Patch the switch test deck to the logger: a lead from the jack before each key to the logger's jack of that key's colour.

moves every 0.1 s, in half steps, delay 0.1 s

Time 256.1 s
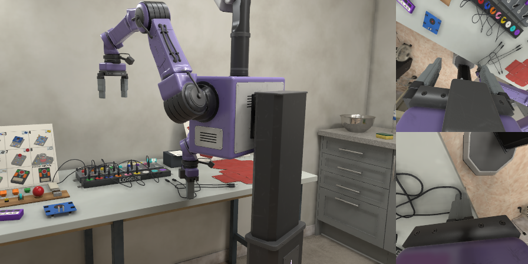C509 R493624596500600500527500404002e530521653 L417521592500600500565500576094e464455523

R489386525e542426521
R484362534e556414522
R481346544e565404517
R480338550502500500500e569408512
R480336552502504500500e572414506
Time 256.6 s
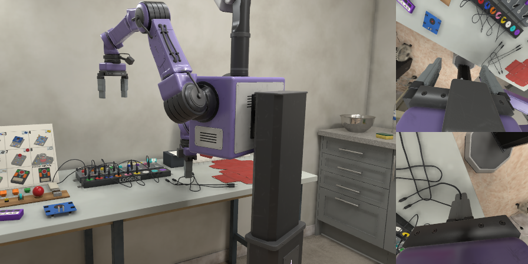C509 R490601602500600500527500404002e539506657 L417521592500600500565500576094e464455523

R478336556502516500500e570420500
R477338562500530500500e567424491
R474342570500542500500e564430487
R477348578500548500500e560436484
R494356592502556500500e568446485
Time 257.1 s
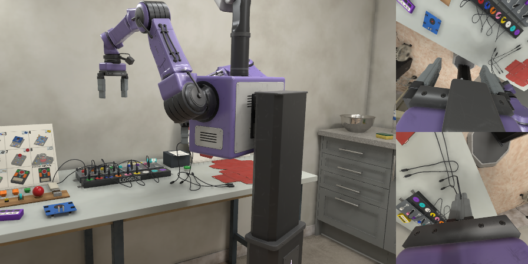C509 R486567614499600501514501401002e554489657 L417521592500600500565500576094e464455523

R517370604502560502500e582458489
R547398618502562502500e603480495
R572430629502562502500e614506502
R594464637502558502500e622534507
R604492636502550502500e622554507
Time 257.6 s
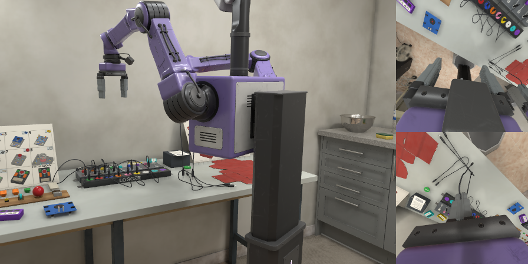C509 R490542635498600502473501404002e573482655 L416521592500600500565500576094e464455523

R603510624502540500500e612564504
R595518609502532500500e597570501
R577518587502524498500
R559518565502518498500
R536512540502512498500
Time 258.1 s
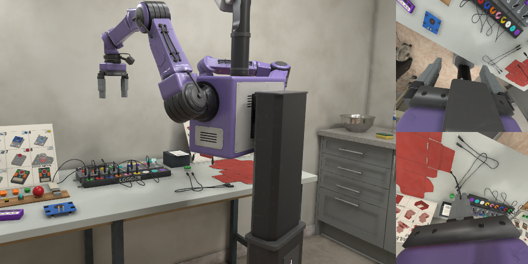C509 R510542660496600503446500416002e595495656 L417521592500600500565500576094e464455523

hold
R505502507
hold
hold
hold
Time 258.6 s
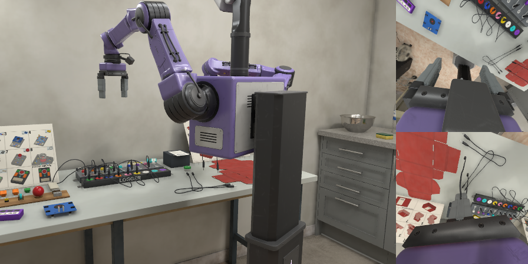C509 R514544665497600504442502418002e599499656 L417521592500600500565500576094e464455523

hold
B500500505
B500500518
L498500498 B500500536
R496498498 B500500552
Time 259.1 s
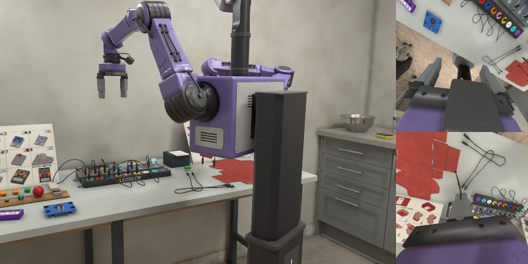C509 R513544665497600504443501418002e597499657 L416521590500600500563500577094e464455522

R494498495 L495500493 B500500563
R494498495 B500500571
L498500496 B500500575
R500500498500498500500 B500500574
B500500568
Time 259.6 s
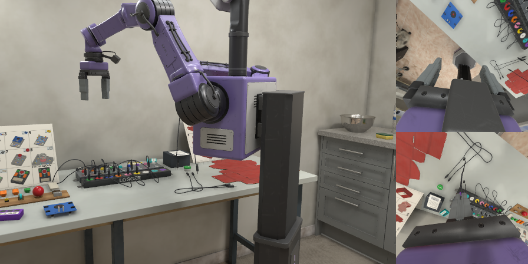C509 R484544654497600503463502407002e568498666 L406521560500600500545500589094e469455505

B500500558
B500500546
R502500502 B500500530
L504498504 B500500513
R504500504500502502500 L503498506
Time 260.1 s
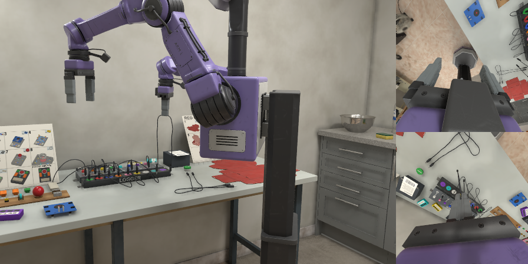C509 R462544640496600503482502402002e543498668 L404521533500600500527500596094e476455491

hold
hold
hold
R500498498
hold
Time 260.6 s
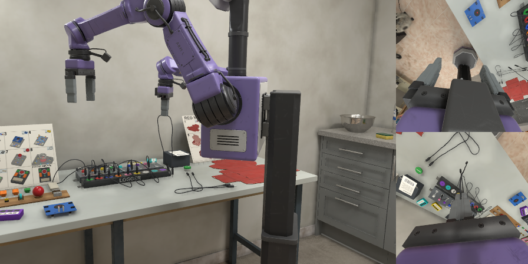C509 R462544641495600502482502402002e543499668 L404521534500600500527500596094e476455491

hold
hold
hold
R496520485
R492542467
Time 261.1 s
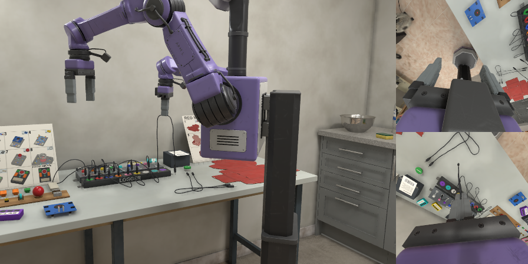C509 R462544641495600502482502402002e543499668 L404521533500600500527500596094e476455491

R484570440498500498500
R480584421
R477598399496500498500
R475604383496500498500e404478477
R472606368e385480467
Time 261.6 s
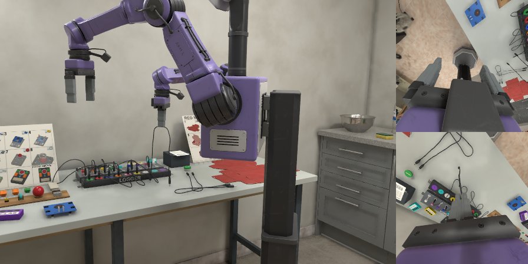C509 R459557629497600502481502402002e535496667 L404521533500600500526500596094e476455491

R471606362496500500500e372488456
R471604360e366494441
R471602360e365504431
R473600358e364516417
R475602358e369530407
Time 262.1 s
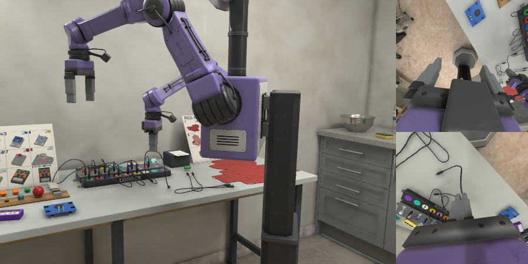C509 R453579602499600501481501402002e508492656 L404521533500600500526500596094e476455491

R475604360496500500500e377542396
R475606362e387556389
R474610366498500498500e400568384
R478614373e416582386
R480610387e435584394
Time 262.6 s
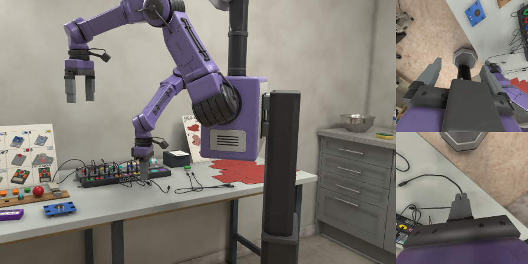C509 R448601573500600500481500402002e482501635 L404521533500600500526500596094e476455491

R482598405e454578406
R488580428e471566430
R491562451498500502517e482552448
R495538471e491532471
hold
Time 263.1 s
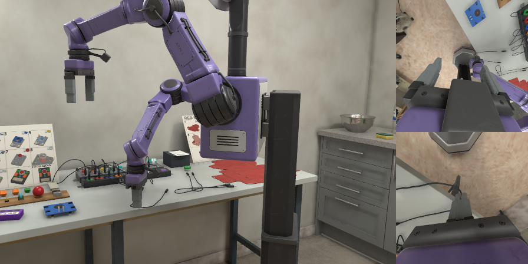C509 R445621554501600500481500402005e472517616 L404521533500600500526500596094e476455491

hold
hold
hold
R499478506500496500500
R499458512500488496500
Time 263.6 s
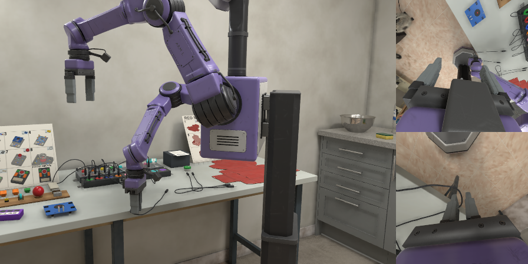C509 R444623553500600500481500402019e472518615 L404521533500600500526500596094e476455491

R497442528500466486500e510480535
R495442544501442474500e512494540
R495448562502424464500e510510535
R494456574506418462500e508510523
R495466586510416461500e503508508
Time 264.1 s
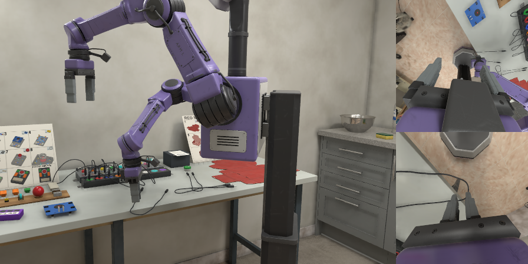C509 R443613559511599502509501400019e474516621 L404521533500600500526500596094e476455491

R494472592514416463500e500506500
R493480598520414466500e499504494
R493486602524414468500e497502490
R493496602527414473500e495504487
R491502600531416475500e495506487
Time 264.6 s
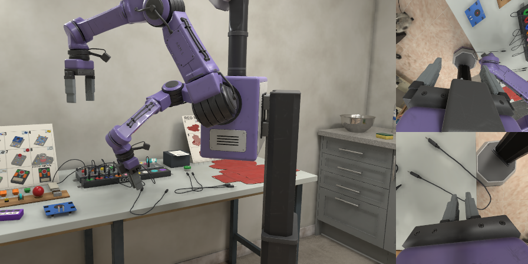C509 R442608578529593524564500424019e474517622 L404521533500600500526500596094e476455491

R492510592534416480500e497506492
R493514584536416484500e495508491
R495516568535422490500e500510496
R494516552533430494500e499510494
R497516532525448497500e499508494
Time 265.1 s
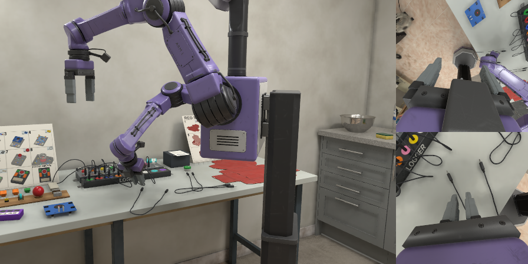C509 R441609597517579559596499474019e474519620 L404521533500600500526500596094e476455491

R498512518518464500500e499506494
R499508508510480501500
hold
hold
hold
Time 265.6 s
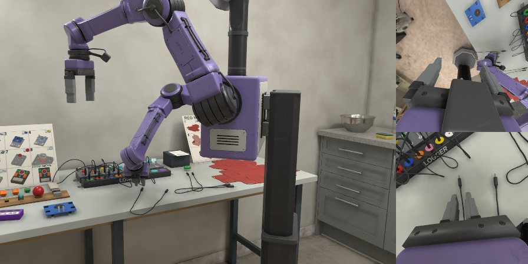C509 R440612601500571571600500500019e473520619 L404521533500600500526500596094e476455491

R500508518512502499500
R498516536524502499500
R496524552536502500500
R494526554536502500500
R497534550526502501500e498542478
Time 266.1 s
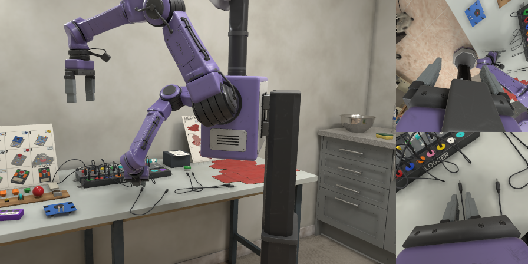C509 R440614606501563578600499499019e472523616 L404521533500600500526500596094e476455491

R497538544e506542503
R500538536e507536513
R501530526
R500520516
R499508506500498500500
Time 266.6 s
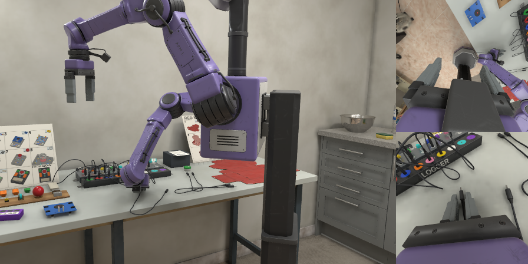C509 R439621615502553585600500498019e473530614 L404521533500600500526500596094e476455491

R500502500
hold
hold
R500500500500500500481
hold
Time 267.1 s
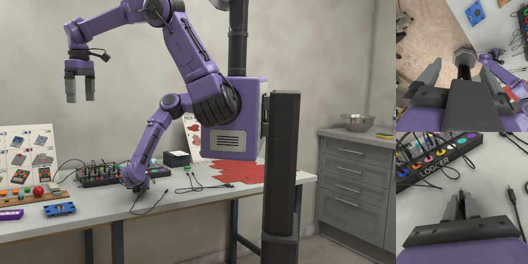C509 R439622616501553585600500499019e473531614 L404521533500600500526500596094e476455491

hold
hold
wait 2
R500474502496500500500
R501446506488500501500
R500410522470502501500e522406595
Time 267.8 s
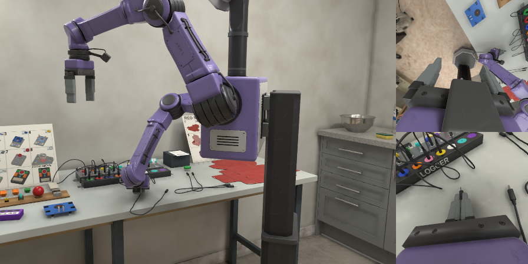C509 R439622616501553585600500499005e473530615 L404521533500600500526500596094e476455491

R500388538452502501500e553396641
R498380558438502499500
R496384576432502501500
R496400592428504500500
R495414604427504502500e655484642
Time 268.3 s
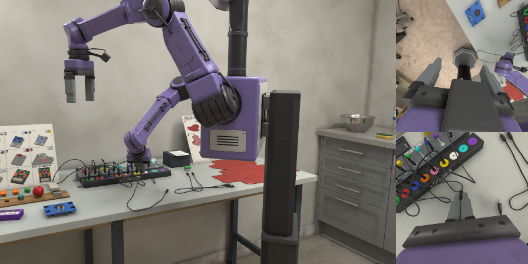C509 R439600624501578563600499498005e485511641 L404521533500600500526500596094e476455491

R495430616427506502500e654510615
R494446624427508504500
R494466628427510504500
R494482628425510506500
R494506624425512508500
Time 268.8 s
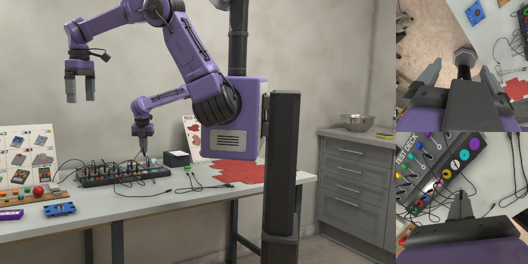C509 R438586648502599514600499494005e514511665 L404521533500600500526500596094e476455491

R497528616425516508500
R497562600428520510500
R499586582432524513500
R500600556446524512500
R502596532463520510500
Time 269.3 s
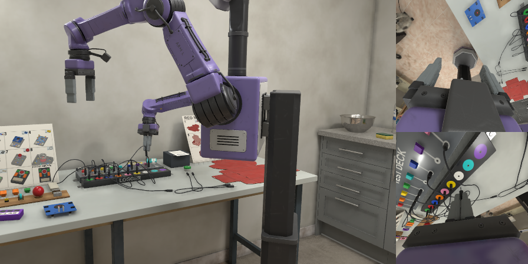C509 R438593671495592461598498482005e517520666 L404521533500600500526500596094e476455491

R502568502481512506500
R500536482e500528498
R497512470
R498504466
R497504474
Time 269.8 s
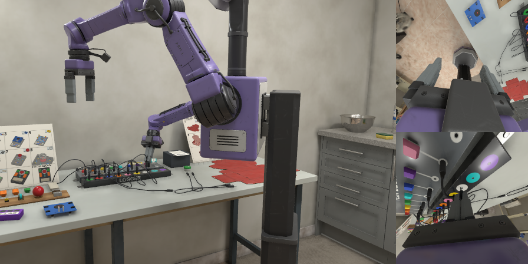C509 R438606673486584447596499473005e513530663 L404521533500600500526500596094e476455491

R498508486
R498516496
R500520498
R500516498
hold
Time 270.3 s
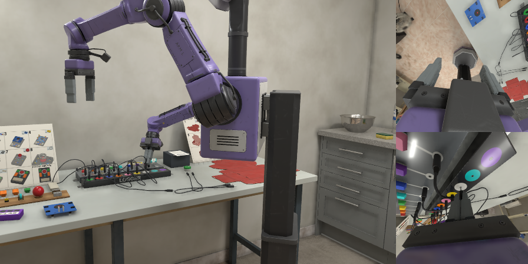C509 R437609669487584447596499474005e514530664 L404521533500600500526500596094e476455491

hold
hold
hold
R500516498
R500530498
R500538498
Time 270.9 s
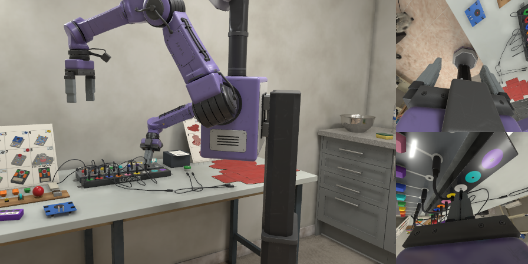C509 R437610669486584447596499473005e513531663 L404521533500600500527500596094e476455491

R502538500
R502534500
R502528500
R502514500
R502498500
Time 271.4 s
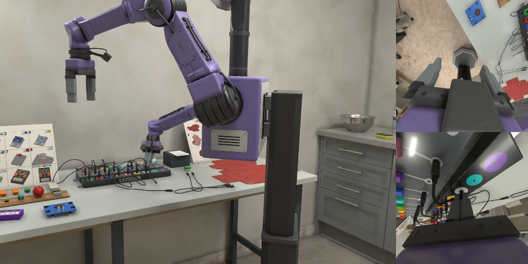C509 R437612669485583446596500473006e511533662 L405521532500600500527500596094e476455491

R502494500
hold
hold
hold
hold
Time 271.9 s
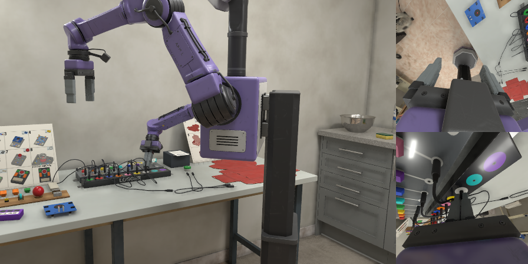C509 R437612669487584447596499474006e513531663 L404521533500600500526500596094e476455491

hold
R502494500498500500513
hold
hold
R502498498500500500500
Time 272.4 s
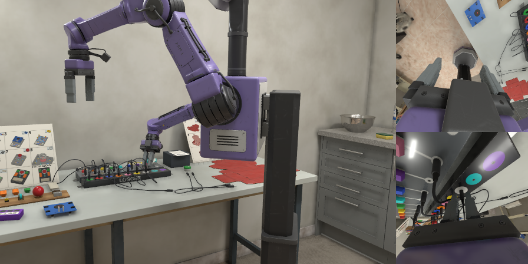C509 R437611669486584447596499473019e513531663 L404521533500600500526500596094e476455491

R502488500
R506464505
R513438491500506500500
R524420462502516500500
R526424443502536500500
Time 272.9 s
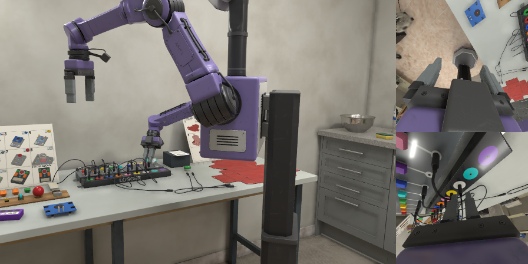C509 R438605669486584447596499472019e516528665 L404521533500600500527500596094e476455491

R524446444504560498500
R517468452506580497500
R515484457507590493500
R513488451509592489500
R514490441512592485500
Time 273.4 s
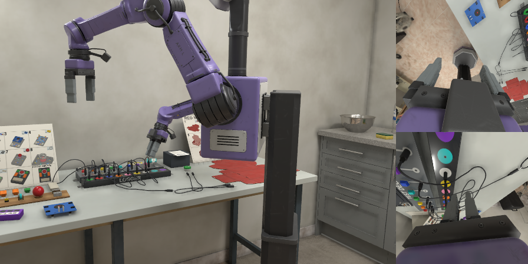C509 R443596659466587464572499430019e538520671 L404521533500600500526500596094e476455491

R516492427515590475500e512496499
R518494413516586466500e470496499 Le502502500
R521502402515576451500
R524512394515564439500
R524526390512548425500
